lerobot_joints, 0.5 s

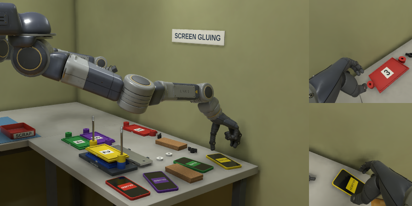R joints 33 71 -77 37 55 -47 23, 726 -355 64, 2 0 -100, 97 -24 1, 74, tips 15 2 124, 24 91 125, 6 91 125, -10 40 66, -22 39 60. L joints 36 83 -99 47 100 -40 6, 707 259 109, -2 -21 -98, -100 8 0, 31, tips 15 -24 124, 24 -70 125, 7 -70 125, -10 -40 66, -21 -39 60. Torso joints 583. Base. Camera -308 -1252 500, 61 77 -20, 79 -62 2
{"right_j1.pos": 32.9, "right_j2.pos": 71.3, "right_j3.pos": -77.0, "right_j4.pos": 36.9, "right_j5.pos": 54.6, "right_j6.pos": -46.6, "right_j7.pos": 23.3, "right_grip.pos": 77, "right_thumb_x.pos": 15.0, "right_thumb_y.pos": 1.8, "right_thumb_z.pos": 124.2, "right_index_x.pos": 24.2, "right_index_y.pos": 91.0, "right_index_z.pos": 125.3, "right_middle_x.pos": 6.1, "right_middle_y.pos": 91.1, "right_middle_z.pos": 125.0, "right_ring_x.pos": -10.1, "right_ring_y.pos": 40.5, "right_ring_z.pos": 65.5, "right_little_x.pos": -21.6, "right_little_y.pos": 39.4, "right_little_z.pos": 59.6, "left_j1.pos": 36.2, "left_j2.pos": 83.3, "left_j3.pos": -99.5, "left_j4.pos": 47.0, "left_j5.pos": 100.5, "left_j6.pos": -40.2, "left_j7.pos": 5.7, "left_grip.pos": 32, "left_thumb_x.pos": 15.2, "left_thumb_y.pos": -23.8, "left_thumb_z.pos": 124.4, "left_index_x.pos": 23.9, "left_index_y.pos": -69.7, "left_index_z.pos": 125.3, "left_middle_x.pos": 6.7, "left_middle_y.pos": -69.8, "left_middle_z.pos": 125.2, "left_ring_x.pos": -10.2, "left_ring_y.pos": -39.9, "left_ring_z.pos": 66.1, "left_little_x.pos": -21.5, "left_little_y.pos": -38.9, "left_little_z.pos": 59.7, "t1.pos": 583.0, "forward.pos": 0.0, "left.pos": 0.0, "turn_left.pos": 0.0}

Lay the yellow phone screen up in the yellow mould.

{"right_j1.pos": 32.1, "right_j2.pos": 71.4, "right_j3.pos": -76.9, "right_j4.pos": 36.0, "right_j5.pos": 54.7, "right_j6.pos": -46.6, "right_j7.pos": 23.2, "right_grip.pos": 77, "right_thumb_x.pos": 15.2, "right_thumb_y.pos": 2.5, "right_thumb_z.pos": 124.0, "right_index_x.pos": 24.2, "right_index_y.pos": 91.1, "right_index_z.pos": 125.3, "right_middle_x.pos": 6.0, "right_middle_y.pos": 91.1, "right_middle_z.pos": 124.8, "right_ring_x.pos": -10.1, "right_ring_y.pos": 40.5, "right_ring_z.pos": 65.4, "right_little_x.pos": -21.2, "right_little_y.pos": 39.5, "right_little_z.pos": 59.1, "left_j1.pos": 35.8, "left_j2.pos": 83.0, "left_j3.pos": -99.3, "left_j4.pos": 46.1, "left_j5.pos": 100.7, "left_j6.pos": -40.3, "left_j7.pos": 5.0, "left_grip.pos": 32, "left_thumb_x.pos": 15.3, "left_thumb_y.pos": -23.5, "left_thumb_z.pos": 124.4, "left_index_x.pos": 23.8, "left_index_y.pos": -69.6, "left_index_z.pos": 125.3, "left_middle_x.pos": 6.6, "left_middle_y.pos": -69.6, "left_middle_z.pos": 125.2, "left_ring_x.pos": -10.2, "left_ring_y.pos": -39.9, "left_ring_z.pos": 65.8, "left_little_x.pos": -20.7, "left_little_y.pos": -38.9, "left_little_z.pos": 59.1, "t1.pos": 583.0, "forward.pos": -0.8, "left.pos": -0.9, "turn_left.pos": 0.0}
